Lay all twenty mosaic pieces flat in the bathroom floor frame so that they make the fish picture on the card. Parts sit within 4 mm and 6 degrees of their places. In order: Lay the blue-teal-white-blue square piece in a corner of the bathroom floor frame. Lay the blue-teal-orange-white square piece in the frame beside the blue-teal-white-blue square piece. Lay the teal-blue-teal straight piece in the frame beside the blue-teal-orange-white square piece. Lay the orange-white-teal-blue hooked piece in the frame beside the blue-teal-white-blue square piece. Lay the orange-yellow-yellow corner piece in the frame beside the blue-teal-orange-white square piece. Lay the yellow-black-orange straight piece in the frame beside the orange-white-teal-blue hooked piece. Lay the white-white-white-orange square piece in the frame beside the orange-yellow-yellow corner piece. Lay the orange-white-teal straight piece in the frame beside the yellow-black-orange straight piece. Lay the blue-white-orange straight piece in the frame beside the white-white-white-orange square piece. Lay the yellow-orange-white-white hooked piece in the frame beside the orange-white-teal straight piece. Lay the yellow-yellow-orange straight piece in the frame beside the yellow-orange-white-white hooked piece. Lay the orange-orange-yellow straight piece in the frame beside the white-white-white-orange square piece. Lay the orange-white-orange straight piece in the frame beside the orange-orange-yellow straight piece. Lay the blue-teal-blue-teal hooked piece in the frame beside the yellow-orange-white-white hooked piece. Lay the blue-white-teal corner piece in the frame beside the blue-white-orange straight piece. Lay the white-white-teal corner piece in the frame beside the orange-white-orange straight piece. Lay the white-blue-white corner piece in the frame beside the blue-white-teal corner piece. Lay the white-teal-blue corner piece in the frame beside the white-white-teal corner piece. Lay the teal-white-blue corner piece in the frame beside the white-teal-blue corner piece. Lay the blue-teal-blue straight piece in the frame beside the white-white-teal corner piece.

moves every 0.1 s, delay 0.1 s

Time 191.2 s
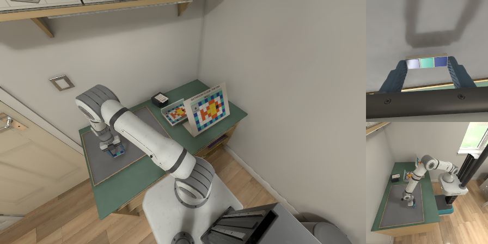C551 R390693343512597479586501552065e434563327 E464551

R552494548500499499500
R553499548500499499500
R553500548500498499500
R553500548
R553500548501498500500
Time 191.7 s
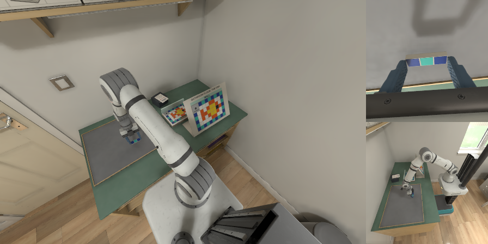C551 R416691367513597479584501554065e449559342 E464551

R554500547501498500500
R555500546
R557500544500498499500
R558500542
R559500541
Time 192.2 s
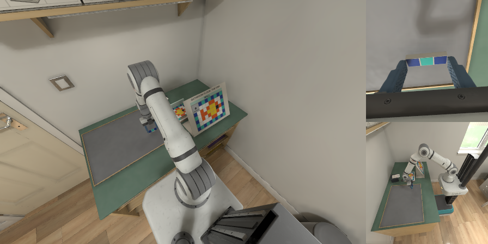C551 R445691390513597479583501556065e467560355 E464551

R559500540501499500500
R560500539501498500500
R560500539
R560500539500498499500
R559500538
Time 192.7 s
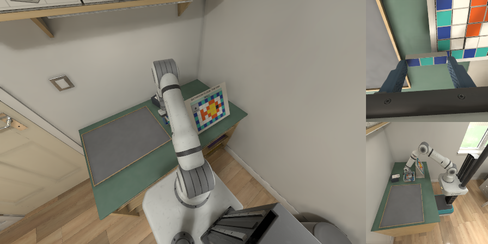C551 R475691410513597480582501558065e486564365 E464551

R553501534
R545502529
R531505520
R519507512
R508505505501499500500
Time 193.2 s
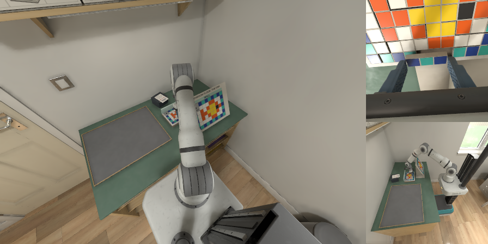C551 R498693424514597480581501559065e498571371 E464551

R502502502
hold
hold
R499501500
R499502500
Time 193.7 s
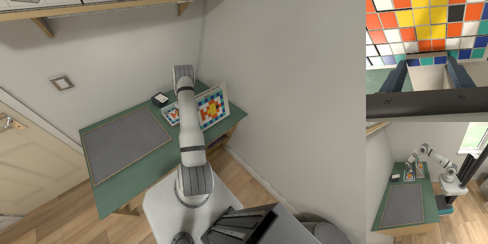C551 R499694425514597481580500559065e498571371 E464551

R499503500
R500503500
R500503500
R500500500
hold
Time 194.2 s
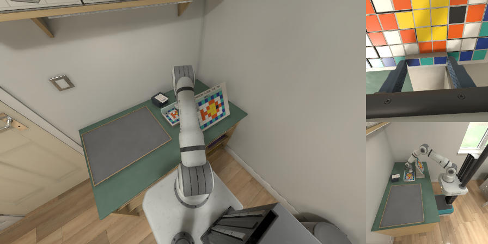C551 R499695426514597481580500559065e498572372 E464551

hold
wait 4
R500499499
hold
hold
R501502500
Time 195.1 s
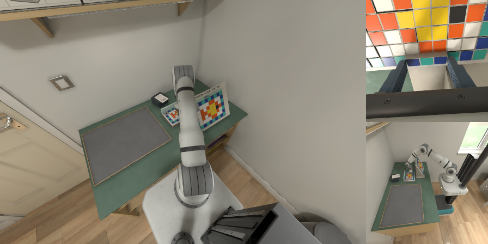C551 R499694425514597481580500559065e498572371 E464551

R501503500
R500504500
R500500500
hold
hold
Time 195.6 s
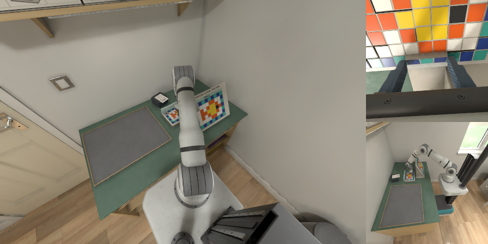C551 R499695425514597481580500559065e498572371 E464551

R500499499
hold
hold
R500498499
R500496499
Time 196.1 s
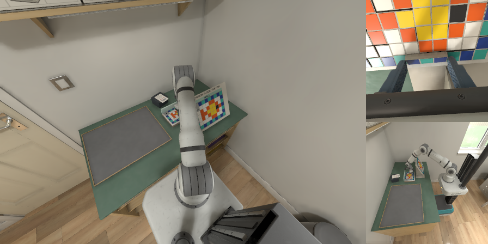C551 R499694425514597481580500559065e498572371 E464551

R500495500
R500496500
hold
hold
hold
R499495502502500501500
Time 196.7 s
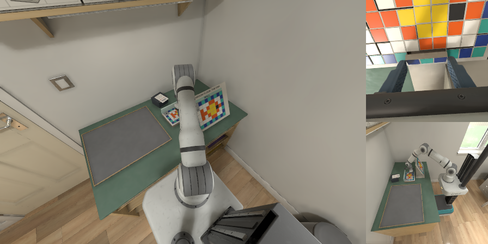C551 R499693425514597481580500559065e498571371 E464551

R498492503504500502500
R500497501505500502500
R502505498504501502500
R502507498
R500503499501500501500
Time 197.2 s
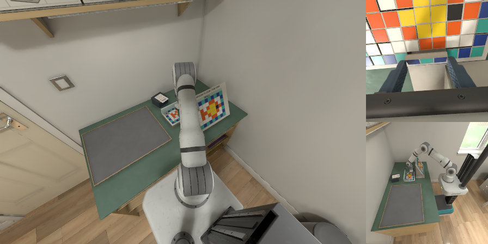C551 R499693425511598487581499559065e499568369 E464551

hold
R500499500
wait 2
R500501500
R501502500499500501500
R501503501
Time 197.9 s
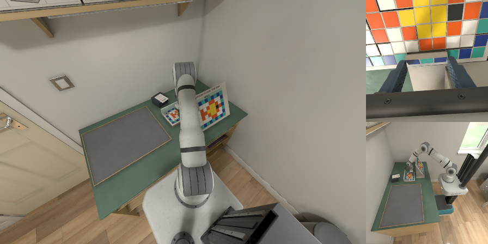C551 R499693425511599487581499559065e499568370 E464551

R501504501
R500504500
R500504500
R500504500
R500500500
